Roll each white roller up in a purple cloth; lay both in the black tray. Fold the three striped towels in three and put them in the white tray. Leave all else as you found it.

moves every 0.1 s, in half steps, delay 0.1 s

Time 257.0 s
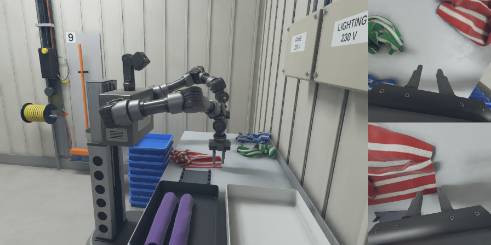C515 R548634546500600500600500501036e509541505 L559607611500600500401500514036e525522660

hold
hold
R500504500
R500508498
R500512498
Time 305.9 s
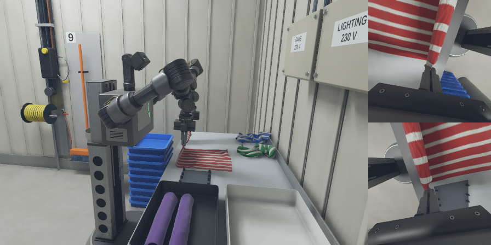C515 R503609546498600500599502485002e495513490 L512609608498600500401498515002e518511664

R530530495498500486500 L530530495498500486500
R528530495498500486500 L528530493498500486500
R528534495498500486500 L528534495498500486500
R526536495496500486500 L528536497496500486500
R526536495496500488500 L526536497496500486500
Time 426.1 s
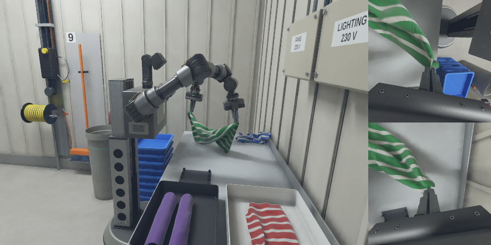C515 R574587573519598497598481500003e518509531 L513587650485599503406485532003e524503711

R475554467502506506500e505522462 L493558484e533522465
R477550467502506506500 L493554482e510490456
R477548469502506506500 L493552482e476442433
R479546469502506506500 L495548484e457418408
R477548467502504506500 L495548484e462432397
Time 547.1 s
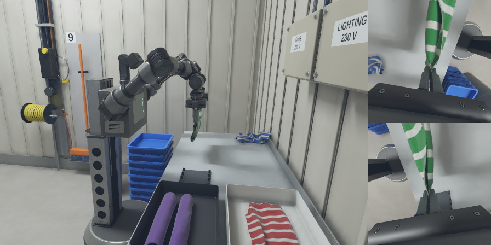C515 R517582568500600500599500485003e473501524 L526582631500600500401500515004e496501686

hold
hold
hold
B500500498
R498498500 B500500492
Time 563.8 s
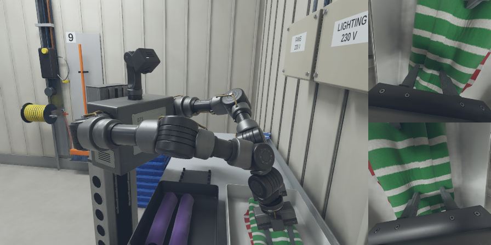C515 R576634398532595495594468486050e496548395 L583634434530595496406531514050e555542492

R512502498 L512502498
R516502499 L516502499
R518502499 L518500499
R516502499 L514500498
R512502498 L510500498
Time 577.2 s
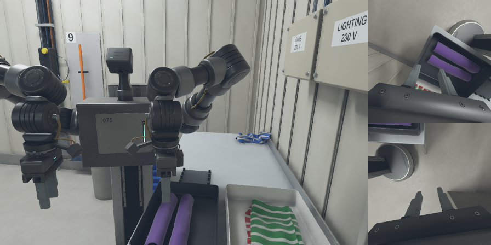C515 R411587381500600500509500400038e358505412 L484587388500600500491500600045e531503429

B500500467
B500500478
R504498500 L504498500 B500500488
B498500496
R504500500 L504500500 B492500500
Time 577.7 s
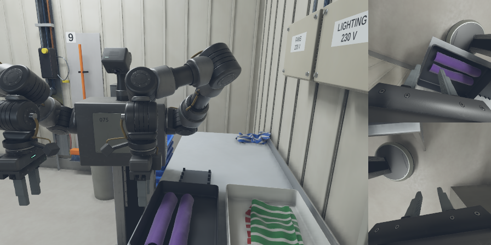C515 R402587384500600500502500400038e351504418 L475587385500600500498500600045e525503422

R502500502 B483500501
L500498506 B474500501
B465500500
B456500500
B450500500
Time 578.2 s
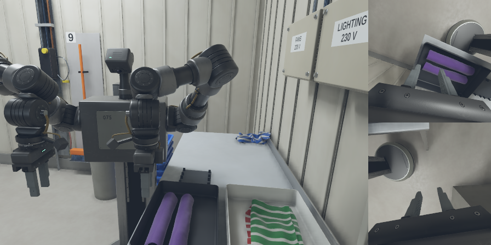C515 R402587399500600501502501400038e351505433 L475587400500600500498500600045e524503438

B444500500
B438500500
B434500500
B432500500
B429500500
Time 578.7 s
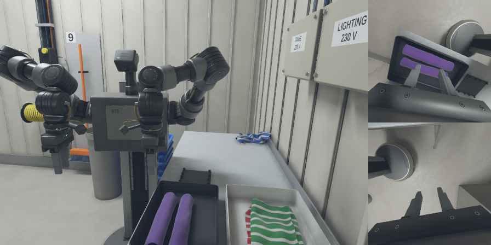C515 R402587433500600500502500400038e350505467 L474587434500600500498500600045e524503472

B430500500
B431500500
B434500500
B438500500
B443500500
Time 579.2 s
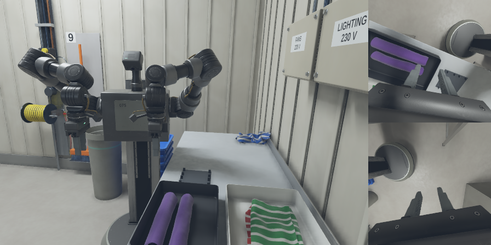C515 R401587469500600500502500400038e350505503 L474587470500600500498500600045e523503508

B450500500
B457500500
B465500500
B474500500
B483500500
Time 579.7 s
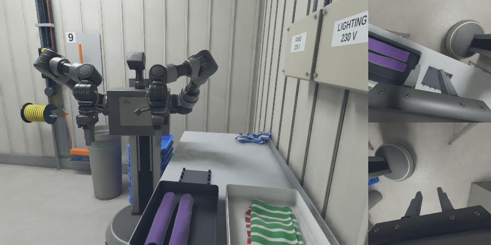C515 R400586491500600500502500400038e349505524 L473586492500600500498500600045e523503529

hold
B499500503
B501500510
B500500518
B500500526
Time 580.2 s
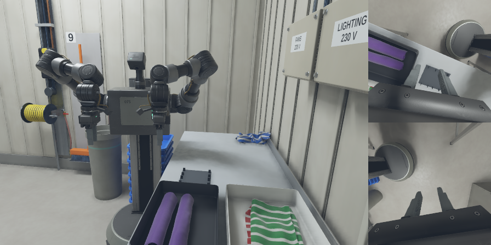C515 R403587491500600500505500400038e351505524 L476587494500600500496500600045e525503533

L504498504 B500500533
R504498500 B500500540
B500500546
B500500553
B500500558
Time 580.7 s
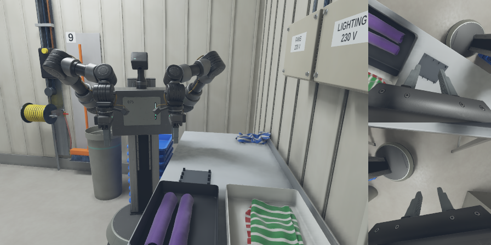C515 R424587488500600500520500402038e367505512 L495587503500600500480500598045e537503548

B500500565
R502500502 L502500502 B500500569
L502500502 B500500573
R502500500 B500500576
B500500580
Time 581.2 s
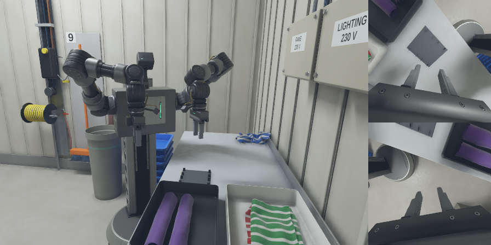C515 R458587490500600500545500411038e397505499 L523587523500600500455500590045e552503578

B500500583
B500500584
B500500584
B500500584
B500500585
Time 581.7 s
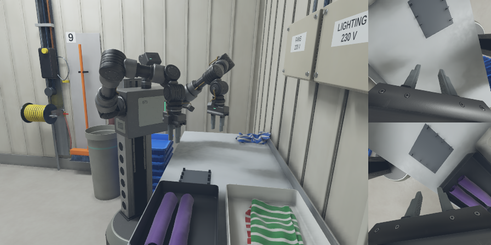C515 R497587503500600500570500429038e436505493 L548587555500600500430500571045e559503616

B500500584
B500500582
B500500580
B500500576
B500500571
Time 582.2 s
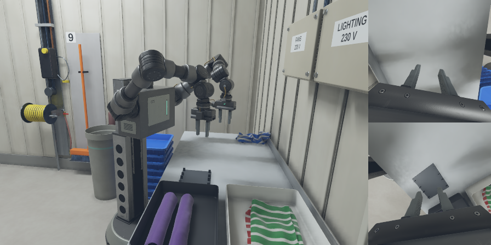C515 R528587527500600500588500453038e473505499 L562587592500600500412500547045e554503653

B500500567
B500500562
B500500556
B500500551
R498500498 B500500544
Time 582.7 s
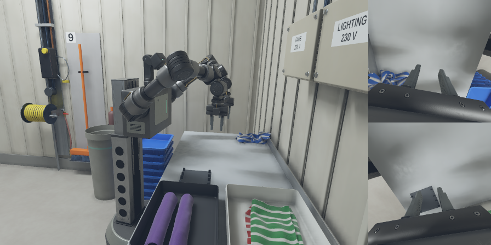C515 R546587551500600500597500474038e499505511 L565587621500600500404500526045e543503679

B500500537
B500500530
L500500496 B500500523
R498500498 B500500515
B500500507
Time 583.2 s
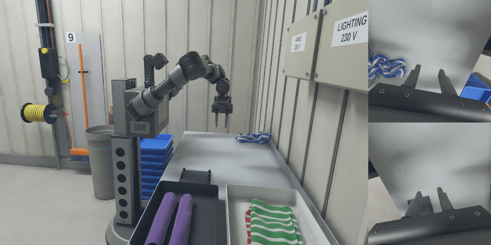C515 R552587562500600500599500484038e510505518 L564587634500600500401500516045e536503689

hold
hold
hold
hold
L517514519
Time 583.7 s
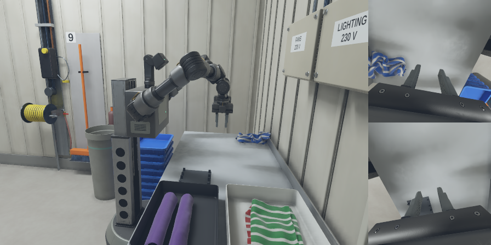C515 R552587562500600500599500484038e510505518 L564587634500600500401500516045e536503690

L537528535
L552540552
L562546560
L568552568
L572554571
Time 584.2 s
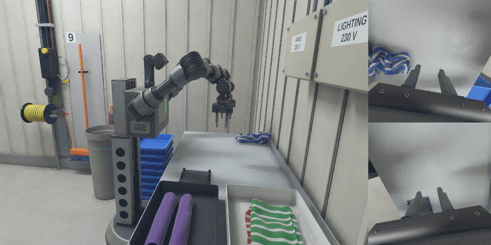C515 R552587562500600500599500484038e510505518 L577597647500600500401500516045e540511696

L576556573
L576556573500498498500
L572554571
L566550566e522548511
L556542556e524554509
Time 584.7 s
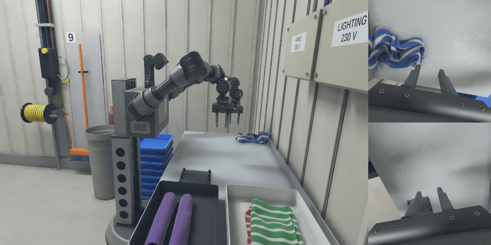C515 R552587562500600500599500484038e510505518 L595611665500600499401500515045e546522700

L546534546e520548505
L527520527
hold
L500498498
hold
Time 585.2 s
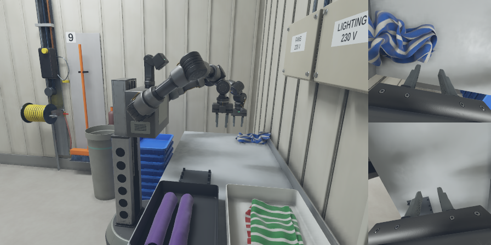C515 R552587562500600500599500484038e510505518 L601616672500600500401500515045e548529701

hold
hold
L504510502500500500492
L506522506
L510540510
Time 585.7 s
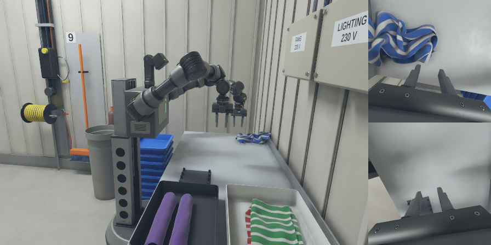C515 R552587562500600500599500484038e510505518 L602618672500600500401500515044e549530701

L514550512
L514554512e516548501
L510550508500500500500
L504546506
L502542502
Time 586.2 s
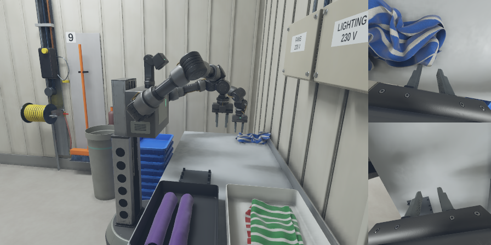C515 R552587562500600500599500484038e510505518 L604630675500600500401500515037e552540701

L500540500
L498538498
L500530500e504528504
L500520500e504526504
hold
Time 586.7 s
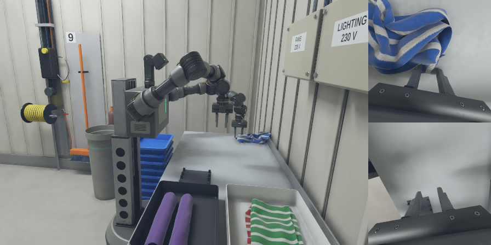C515 R552587562500600500599500484038e510505518 L605638675500600500401500515037e553547702

hold
L500506502
hold
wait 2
L500504500502500502497
hold
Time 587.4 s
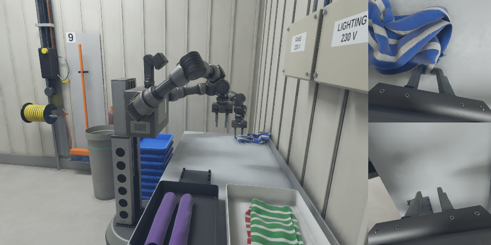C515 R552587562500600500599500484038e510505518 L605638675500600500401501515034e553547702

L498504502500500502497
hold
L498504502500500500497
hold
L498504500502500502497
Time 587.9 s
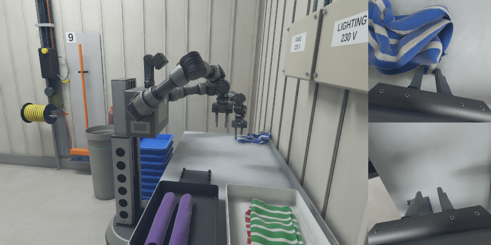C515 R552587562500600500599500484038e510505518 L605638675501600499401501515029e553547702

hold
L498504500500500502497
hold
L498506502500500500497
hold
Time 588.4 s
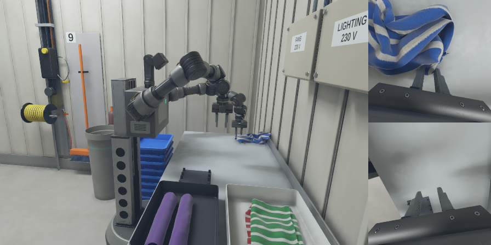C515 R552587562500600500599500484038e510505518 L605639675501600499401501515020e553547702

L498504502502500502497
hold
L498504500502500502497
hold
L498506502500500500497
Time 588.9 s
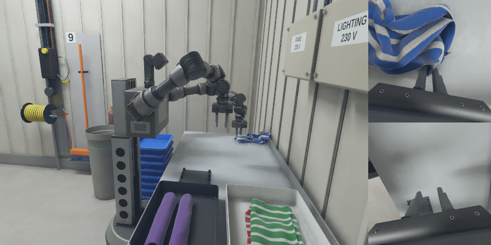C515 R552587562500600500599500484038e510505518 L605638674500600500401500515015e553547702

hold
L498504502500500502497
hold
L498506500502500502497
hold
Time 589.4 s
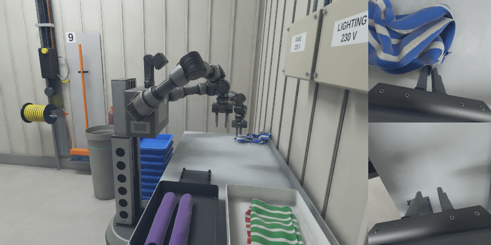C515 R552587562500600500599500484038e510505518 L605638674500600500401500514010e553547702

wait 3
L498506502
hold
hold
L498506502500502500495
L498506502500502500495
L498506502500500502495
hold
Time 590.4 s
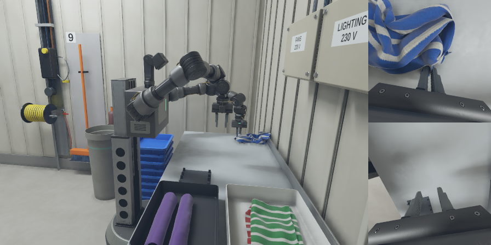C515 R552587562500600500599500484038e510505518 L605638675501600500401501515008e553547702

hold
hold
hold
L498500502
L498490502
L496474504
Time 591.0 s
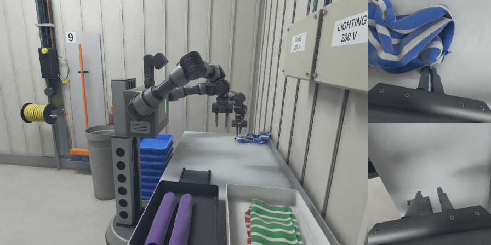C515 R552587562500600500599500484038e510505518 L605637675500600500401500515003e553546702

L494462504
L494450504
L492446502
L484448501
L472446499
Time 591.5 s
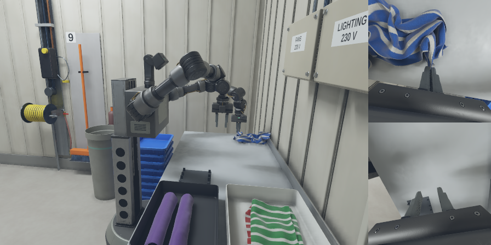C515 R552587562500600500599500484038e510504518 L602625675500600500401500515003e551539705

L454442496e475454535
L438438496e469440535
L428436496e463438539
L424438493e463446539
L426444493e463448533
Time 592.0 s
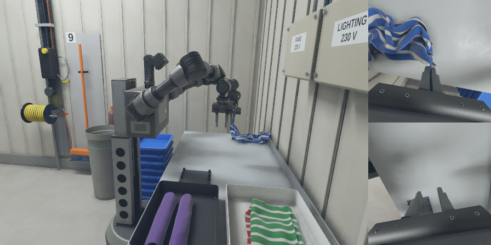C515 R552587562500600500599500484038e510505518 L587610674501600500401501515003e543526714

L432452494e465452525
L448464494e473466517
R500500500 L464476497
L482488497
hold
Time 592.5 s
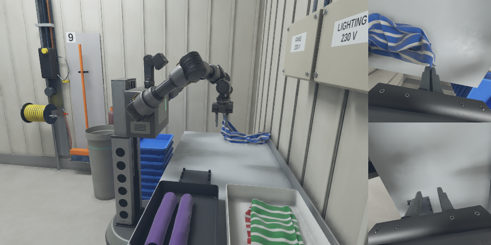C515 R552587562500600500599500484038e510505518 L576602673500600500401500515003e537518719

hold
hold
hold
hold
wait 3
R501506518502500500500 L504496512
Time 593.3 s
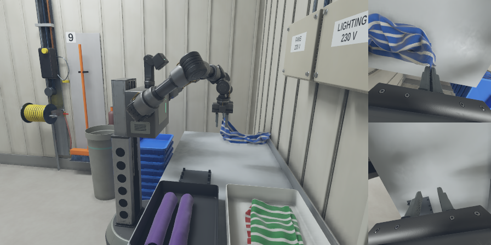C515 R552587563500600500599500484038e510505518 L576602673500600500401500515003e537518719

R503514540 L507494524
R506520560504500500500 L511492534
R508522570504500498500 L515490541
R507524578506500498500 L516488545
R507526582 L516486545
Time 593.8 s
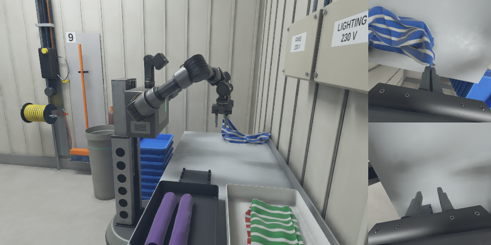C515 R554592577500600503599500484038e516509526 L579600682500600500401500515003e534518723

R509528586506500498500e530518559 L514488547
R511528590506498498500 L516488549
R509530592506498498500 L514488547
R509530592506500498500 L515488541
R509530588508500498500 L513490534
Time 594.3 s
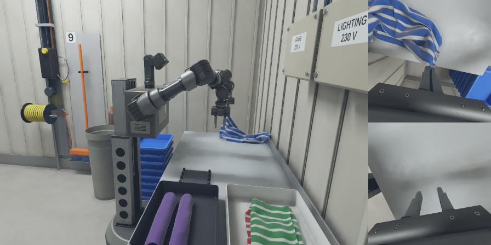C515 R556599600501600508599500485038e523514543 L582597693500600499401500515003e532518727

R509526584 L511492528e494494504
R507524580506500498500 L505494516e494492502
R505522574506500498500
R506520562
R506516550504500498500 L498500500
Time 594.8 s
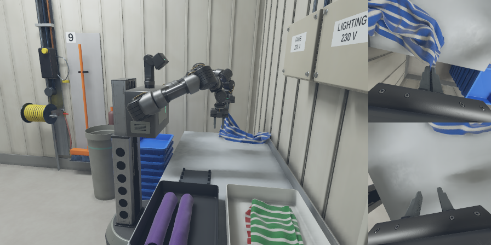C515 R558605620502599512599500485038e527521558 L584595697500600500401500515003e531517727

R503510528 L500500500
R502504510
R500500500
hold
hold
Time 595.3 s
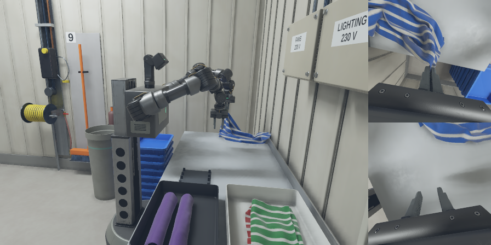C515 R558607624502599513599500485038e528523561 L584595697500600500401500515003e531517727

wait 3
R500500500
R500500502 L500500498 B500500502
R500500504500498500500 L500500496 B501500504
R500498506 L498500494500502500500 B502500506
R500498508500498500500 L498500492 B503500508
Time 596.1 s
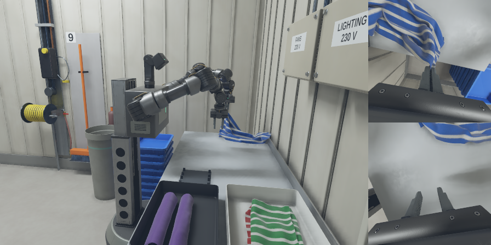C515 R558607625502599514599500486038e528523562 L584595698500600500401500514003e530517728

R500500508500498500500 L500500488500502500500 B503500511
R498500508 L500500486500502500500 B503500513
R498500508500498500500 L501500482500504500500 B504500514
R498500508e496494510 L503498476500506500500 B505500516
R500500508500498500500 L507498470500506500500 B505500518
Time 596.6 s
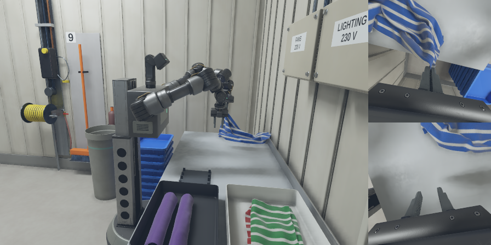C515 R559607632501599514600500492038e533522569 L582596700500600500401500513003e529517729

R500500506500498500500 L507500468500506500500 B505500520
R498500506 L505500466500506500500 B506500520
R498500506500498500500 L507498460500508500500 B507500522
R500500506 L512500456500508500500 B507500523
R500500504 L512500456500508500500 B507500523
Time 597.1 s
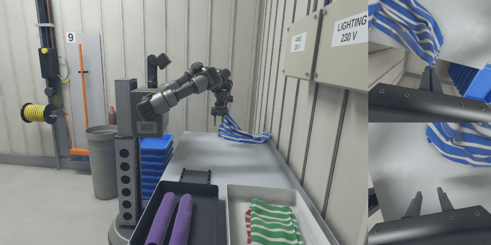C515 R561607643500599514600500502038e539522578 L581595702500600500401500511003e527516730

L510500454498510498500 B507500523
R498500502 L512498452498510498500 B507500525
R498500504 L512500452500510500500 B507500525
R498500502500498500500 L512500450500510500500 B507500524
L514500450500510500500e519492461 B507500523
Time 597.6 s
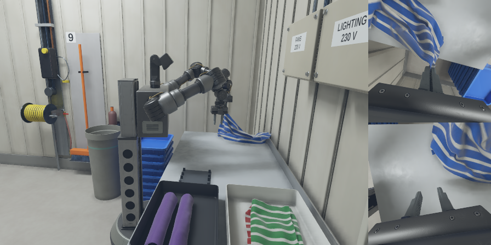C515 R561607655499599513599500511038e545522588 L580596703500600500401500511003e526516730

L514498450500510500500 B506500523
R500498498 L514498450500510500500 B506500522
R500498498500502500500 L512498454500508500500 B506500521
R502500496 L514500456500508500500 B506500520
R502502496 L514500456500508500500 B505500518
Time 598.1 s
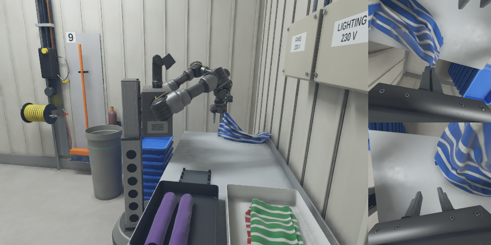C515 R561606664498599513598500519038e551522596 L581595702500600500401500511003e525515728

R502500494 L513500458500508500500 B505500516
R502498492500502500500 L511498460500508500500 B505500515
R502498492 L511500464500508500500 B504500513
R502500494 L511500470500506500500 B503500511
R502500492500502500500 L511500474500506498500 B502500509
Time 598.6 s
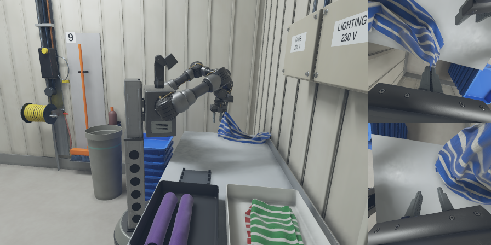C515 R562607670497599513597500523038e555522600 L582596700500600500401499512003e526515725

R502500492 L509498476 B502500507
R502500490500502500500 L507500480498504500500 B501500504
R504500490500502500500 L507500484
R504500490 L506500488500504500500
R502498492500502500500 L504498490
